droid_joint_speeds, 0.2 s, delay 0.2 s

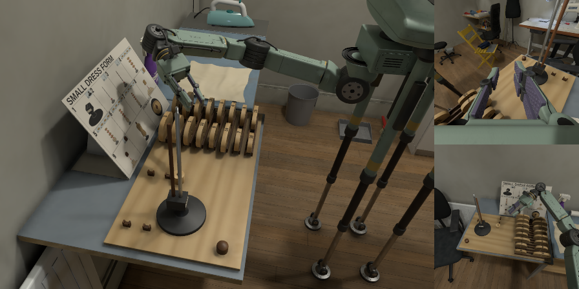R joints 14 98 -77 44 -23 103 -74, 752 275 240, -59 72 -36, 79 60 -8, 30. Torso joints 601. Base. Camera 643 1059 756, 3 -76 -65, -100 -8 4

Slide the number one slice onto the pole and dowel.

[0.08, 0.22, -0.21, 0.16, -0.29, -0.02, 0.23, 0.75, 0.000, 0.000, 0.000, 0.00]
